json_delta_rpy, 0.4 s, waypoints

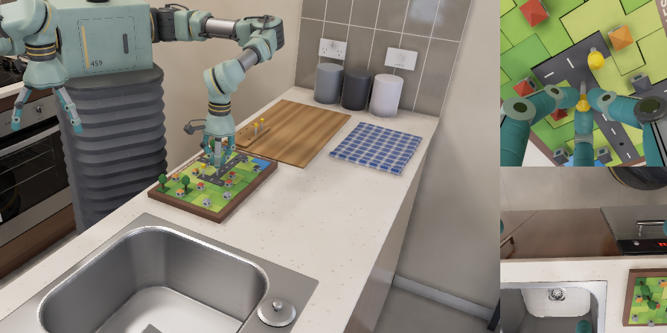R 424 -224 233, 0 0 -100, 0 100 0, 142, tips 0 -82 147, 71 41 147, -71 41 147. L 504 173 66, 1 -3 -100, -85 -53 1, 8, tips 0 12 146, 11 -6 146, -10 -6 146. Base. Camera 1512 -333 694, -74 45 -49, 50 87 5

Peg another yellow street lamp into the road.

{"right": {"position": {"x": 0.2, "y": -0.2, "z": -0.1}, "rotation": {"roll": 0.0, "pitch": -0.1, "yaw": 0.0}}, "left": {"position": {"x": 0.3, "y": -0.6, "z": -4.3}, "rotation": {"roll": 0.5, "pitch": 0.6, "yaw": 0.0}, "grip": 0.00, "thumb": {"thumb_x": 0.0, "thumb_y": -3.5, "thumb_z": -2.0}, "index": {"index_x": -4.0, "index_y": 2.0, "index_z": -2.5}, "middle": {"middle_x": 4.0, "middle_y": 2.5, "middle_z": -2.0}}, "base": {"forward": -0.3, "left": 0.3, "turn_left": 0.0}}
